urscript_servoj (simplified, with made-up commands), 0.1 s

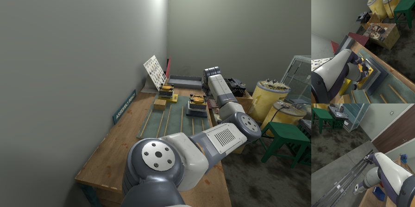R joints 97 15 -73 83 -120 94 -117, 625 1 274, 0 0 -100, 100 0 0, 96, tips 15 -12 123, 21 106 124, 4 106 125, -13 107 122, -28 104 102. L joints 76 23 71 67 -53 -71 -36, 476 771 145, -9 10 -99, -62 -79 -3, 7, tips 16 -31 125, 16 -60 126, 7 -46 63, -10 -43 56, -22 -42 51. Torso joints 668. Base. Head 83 31. Camera 61 89 552, 10 85 -52, 99 -12 0
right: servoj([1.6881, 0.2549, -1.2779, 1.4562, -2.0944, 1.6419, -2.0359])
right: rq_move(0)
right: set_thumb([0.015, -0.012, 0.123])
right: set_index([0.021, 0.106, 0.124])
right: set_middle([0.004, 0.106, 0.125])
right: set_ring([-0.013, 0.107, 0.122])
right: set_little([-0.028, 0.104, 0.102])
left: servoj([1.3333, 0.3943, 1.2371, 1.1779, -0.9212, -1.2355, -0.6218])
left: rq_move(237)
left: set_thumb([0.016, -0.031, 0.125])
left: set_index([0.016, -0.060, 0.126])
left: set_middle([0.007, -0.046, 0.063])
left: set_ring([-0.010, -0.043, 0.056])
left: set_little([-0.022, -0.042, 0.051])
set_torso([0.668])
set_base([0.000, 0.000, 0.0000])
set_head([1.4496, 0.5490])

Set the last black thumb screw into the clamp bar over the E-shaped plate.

left: servoj([1.3288, 0.3936, 1.2403, 1.1777, -0.9186, -1.2320, -0.6217])
left: rq_move(255)
left: set_thumb([0.017, -0.046, 0.120])
left: set_index([0.018, -0.045, 0.121])
left: set_ring([-0.010, -0.043, 0.057])
left: set_little([-0.021, -0.042, 0.051])
set_base([0.000, 0.000, -0.0001])
